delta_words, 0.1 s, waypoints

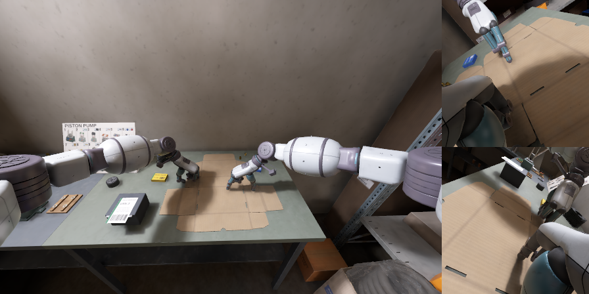R 100 602 541, -1 100 0, -100 -2 7, 78, tips 23 -11 151, 22 120 155, 9 54 93. L -171 618 591, -6 100 -1, -100 -6 -4, 8, tips 24 -25 134, 30 -52 80, 8 -54 93. Base. Head 0 33. Camera 622, 0 54 84, 100 0 0

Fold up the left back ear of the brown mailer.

R right 3 down 10 near 2 tipright 1 close 15t502502501i501493501m500500500 L left 6 down 11 tipright 1 close 1t500499499i500501500m500500499 B500499500 E496500
